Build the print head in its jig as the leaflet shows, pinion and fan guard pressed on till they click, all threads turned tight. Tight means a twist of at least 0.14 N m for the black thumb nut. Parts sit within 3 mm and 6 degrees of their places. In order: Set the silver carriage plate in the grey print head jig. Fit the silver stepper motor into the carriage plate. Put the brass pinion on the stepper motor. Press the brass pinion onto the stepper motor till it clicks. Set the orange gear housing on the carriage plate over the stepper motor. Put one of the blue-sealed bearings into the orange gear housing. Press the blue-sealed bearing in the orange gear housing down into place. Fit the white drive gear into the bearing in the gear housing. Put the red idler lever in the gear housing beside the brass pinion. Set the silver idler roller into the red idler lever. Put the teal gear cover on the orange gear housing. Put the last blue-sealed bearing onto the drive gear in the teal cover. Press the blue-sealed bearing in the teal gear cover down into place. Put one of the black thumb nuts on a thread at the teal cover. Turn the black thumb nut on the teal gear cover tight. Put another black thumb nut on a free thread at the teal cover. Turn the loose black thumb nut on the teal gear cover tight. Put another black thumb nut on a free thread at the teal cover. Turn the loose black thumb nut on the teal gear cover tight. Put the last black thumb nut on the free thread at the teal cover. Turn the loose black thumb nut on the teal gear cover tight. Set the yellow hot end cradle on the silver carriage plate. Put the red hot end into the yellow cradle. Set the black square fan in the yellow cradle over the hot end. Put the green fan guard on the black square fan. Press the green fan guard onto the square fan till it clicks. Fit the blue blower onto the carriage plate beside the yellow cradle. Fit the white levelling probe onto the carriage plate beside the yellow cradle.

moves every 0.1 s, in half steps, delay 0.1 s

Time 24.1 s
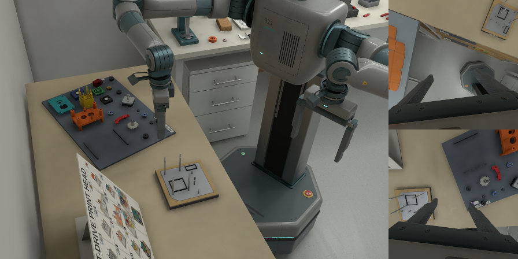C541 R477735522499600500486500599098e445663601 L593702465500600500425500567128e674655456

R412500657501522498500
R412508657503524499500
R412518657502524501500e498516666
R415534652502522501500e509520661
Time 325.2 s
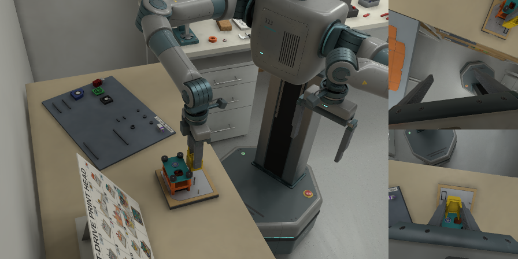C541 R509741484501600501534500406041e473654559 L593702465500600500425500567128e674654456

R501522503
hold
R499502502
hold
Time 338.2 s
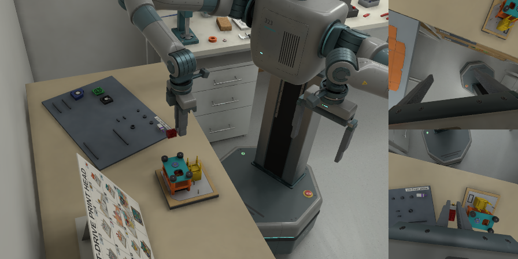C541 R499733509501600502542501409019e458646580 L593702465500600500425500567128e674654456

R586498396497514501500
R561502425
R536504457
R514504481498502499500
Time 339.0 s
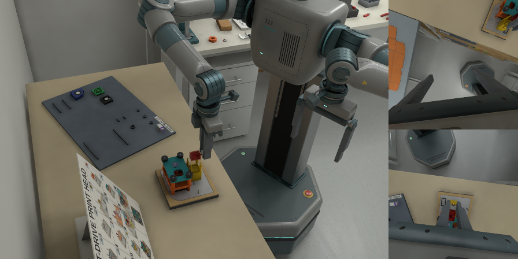C541 R517734487502600501533500406019e474649559 L593702465500600500425500567128e674654456

hold
hold
R497498505
R494498506
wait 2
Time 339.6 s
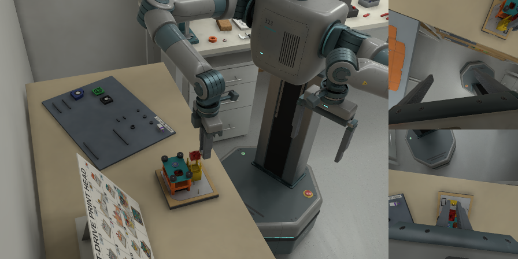C541 R517735488502600501533500406019e474649559 L593702465500600500425500567128e674654456

R501498503
hold
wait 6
R501502503
R501506503
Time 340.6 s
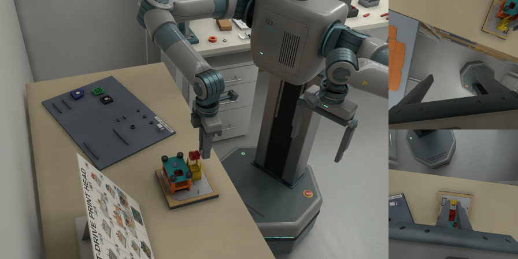C541 R517735488502600501533500406019e474649560 L593702465500600500425500567128e674654456

R500518504
R500526504500498500500
R500534504
R501536503
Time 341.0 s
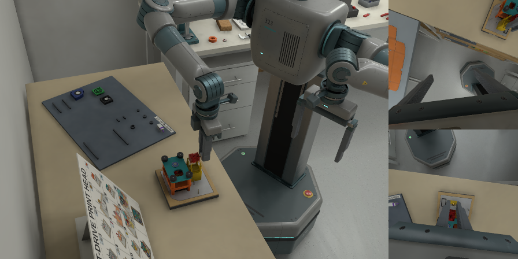C541 R516738488502600501534500406019e474650559 L593702465500600500425500567128e674654456

R501534503
R499528502
R499520502
R501514503
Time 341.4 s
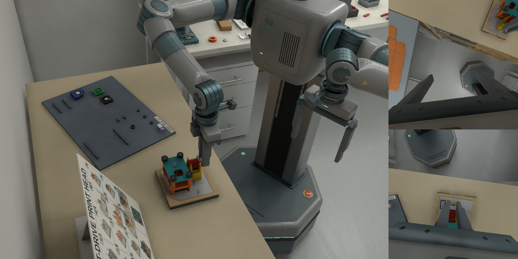C541 R516744488502600501534501406019e474654558 L593702465500600500425500567128e674654456

R501508503
hold
hold
hold
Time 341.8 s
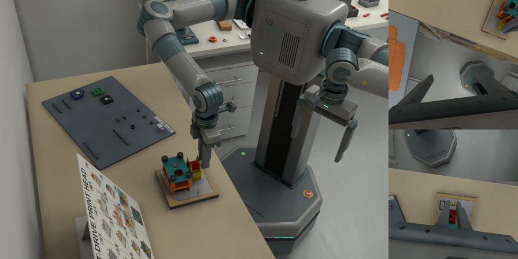C541 R517745488502600501534501406019e474655558 L593702465500600500425500567128e674654456

hold
R500500504
hold
R500504504
R499504502
R499504502
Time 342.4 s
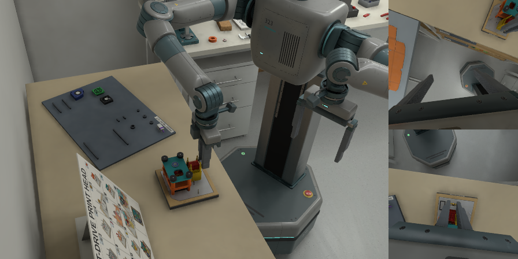C541 R517746488502600501534500406019e474656558 L593702465500600500425500567128e674654456

R501502503
hold
hold
hold
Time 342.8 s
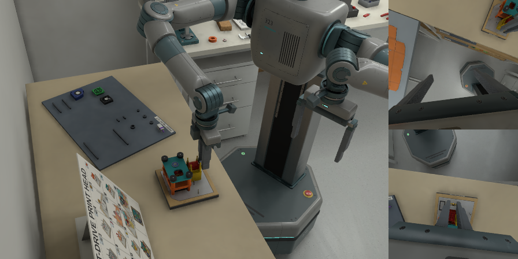C541 R517746488501600501534500406019e474656558 L593702465500600500425500567128e674654456

R500500504501500498533
hold
hold
hold
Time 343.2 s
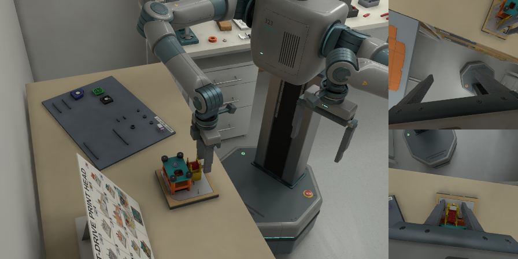C541 R517747488502600501534501406052e474656558 L593702465500600500425500567128e674654456

R501492503
R501480503
R499460502
R499438502
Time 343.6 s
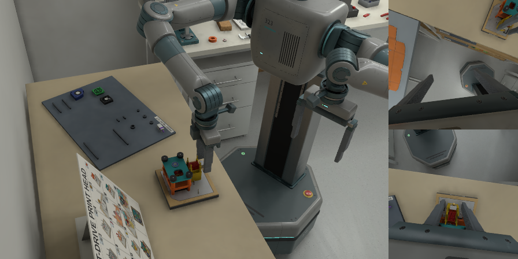C541 R517746488502600501534501406052e473656558 L593702465500600500425500567128e674654456

R501436503
R500450504
R488472516
R469488535500498500500
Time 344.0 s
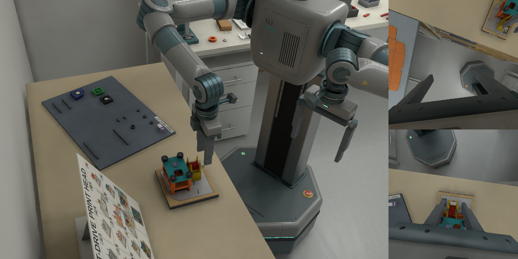C541 R516737488502600501534501406052e474651559 L593702465500600500425500567128e674654456

R439496564500494500500
R411498593498490499500e424492592
R391498616498488499500e413490618
R380496626500488500500
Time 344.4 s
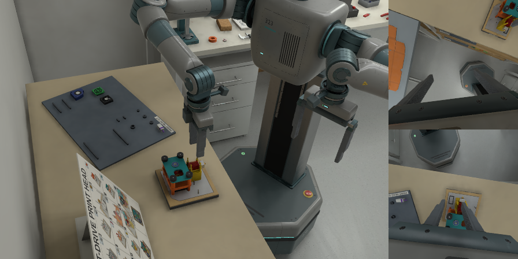C541 R508735496502600501537500407052e466649568 L593702465500600500425500567128e674654456

R378498629502488501500
R378498629502488501500
R378500629502488501500
R377498631500488500500
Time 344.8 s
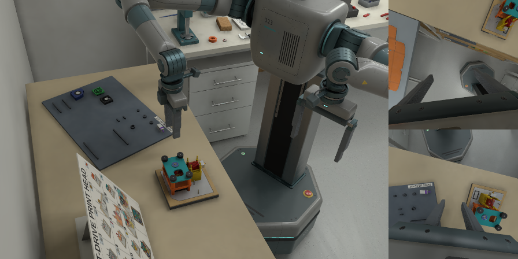C541 R488735517502600500544500410052e451648592 L593702465500600500425500567128e674654456

R377498631500488500500e459512649
R375498630500488500500e469512653
R378500629501488503500e479514647
R378500629501488503500e488520641
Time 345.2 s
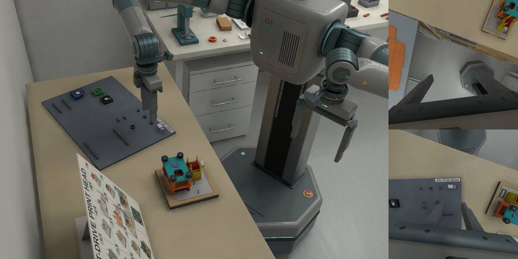C541 R466735539502600500550499413052e443650619 L593702466500600500425500567128e675654456

R379508627501488503500e496526636
R378524629502488501500e501534630
R379546627502488501500e505544616
R380562625502488501500e510544605
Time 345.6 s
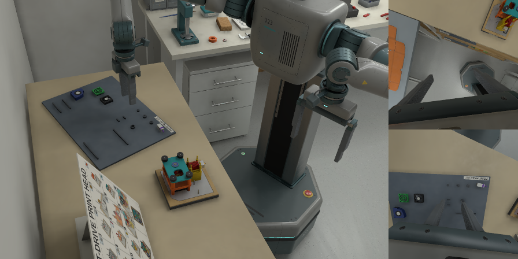C541 R445737560501600500556499417052e442654644 L593702466500600500425500567128e674655456

R391568616502488501500
R406560599501490503500
R432544571
R459526543499496502500
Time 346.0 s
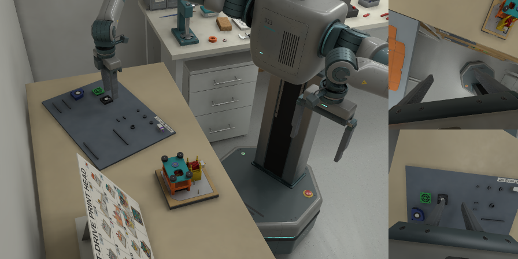C541 R426747580501600500562499421052e444662661 L592702466500600500425500567128e674654456

R482510522
hold
hold
hold
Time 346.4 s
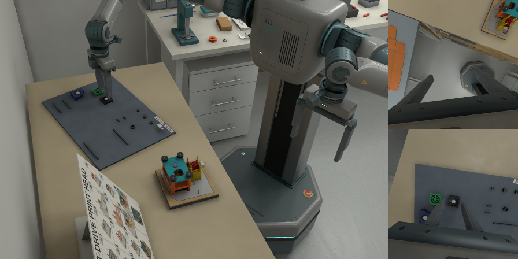C541 R421751586501600500563499422052e444664665 L592702466500600500425500567128e674654456

hold
hold
R503498499
R504498498
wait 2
R503498499
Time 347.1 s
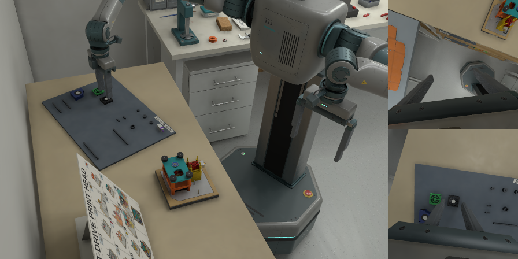C541 R421751585501600500563500422052e444664665 L592702466500600500425500567128e674654456

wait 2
R502504501
R502512501
R502526501500498500500
R502534501
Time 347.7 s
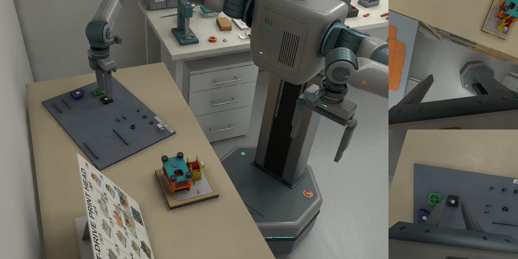C541 R421752585501600500563500422052e444664665 L592702466500600500425500567128e674654456

R502536501
R502532501
R502520501
R502510501
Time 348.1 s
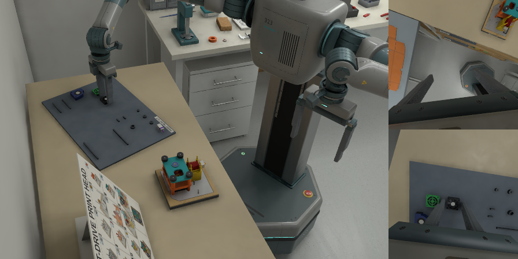C541 R421758585501600500564500423052e444666664 L592702466500600500425500567128e674654456

hold
R502500501
hold
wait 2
R502498501500500500494
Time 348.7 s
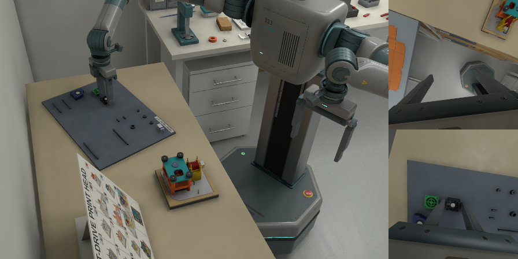C541 R421760585501600500564500423052e444667663 L592702466500600500425500567128e674654456

hold
R502498501500500500494
hold
R502496501500500500494
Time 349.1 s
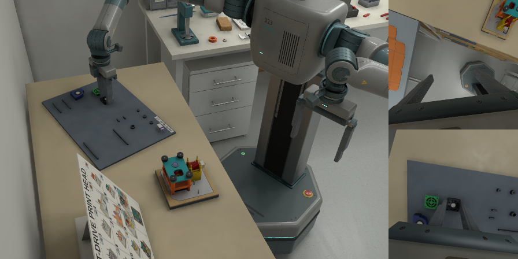C541 R421760585501600500564500423040e444667663 L592702466500600500425500567128e674654456

hold
R503496499
R509486494500500500504
R519470481500502500500
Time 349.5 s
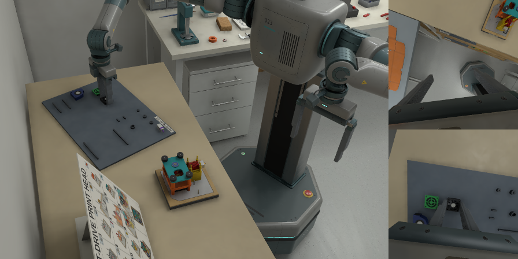C541 R421759585501600500564499423039e444667663 L592702466500600500425500567128e674654456

R545438450500506500500e493468465
R571410419502508501500
R596390390502510501500
R609390377502512501500
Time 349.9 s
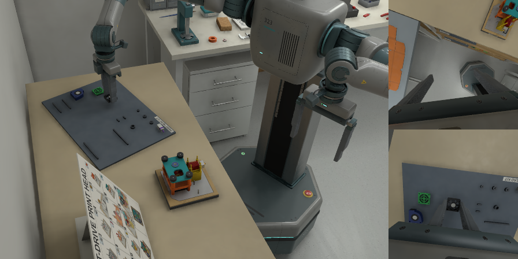C541 R429749576500600500561500421039e443663659 L592702466500600500425500567128e674654456

R618414371501514498500e492446377
R619442369499514497500e497452364
R619470369498512499500e504462354
R617486368498512499500e510476351
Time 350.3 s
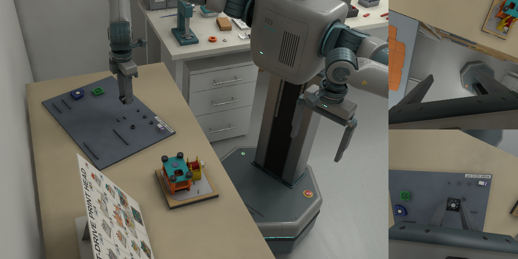C541 R448735554501600501555501416039e441654640 L592702466500600500425500567128e674654456

R617496368498512499500e519484345
R617498368498514499500e528488345
R617498368498514499500e539490343
R619498369498514499500e549496342
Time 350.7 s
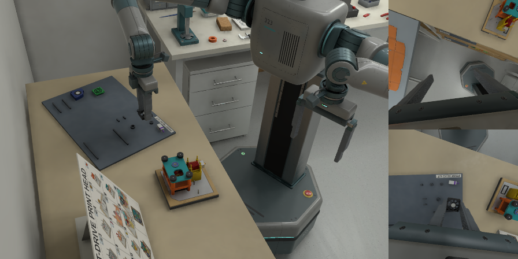C541 R468734531501600501548501412039e444649614 L592702465500600500425500567128e674654456

R618498371498512499500e558498345
R616498370498512499500e568500349
R616498370497512501500
R614498373498512499500
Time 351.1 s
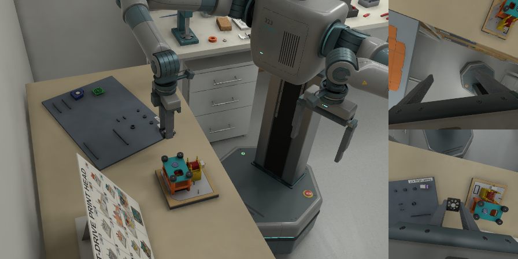C541 R488734508501600501541501409039e453648588 L593702465500600500425500567128e674654456

R605500384497512501500
R591500399498510499500
R563500429497508501500
R539502456
